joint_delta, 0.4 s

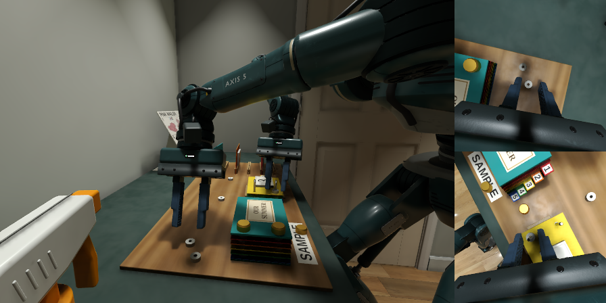R joints 101 39 -126 127 -117 44 41, 371 -84 692, 20 32 -93, 84 -54 0, 28. L joints 85 -3 -105 46 78 -88 -56, 587 58 700, 12 36 -93, 95 -31 0, 32. Torso joints 218. Base. Camera 578 390 887, -17 -96 -21, -98 17 0

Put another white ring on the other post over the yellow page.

R607551510516696557329506 B500500500
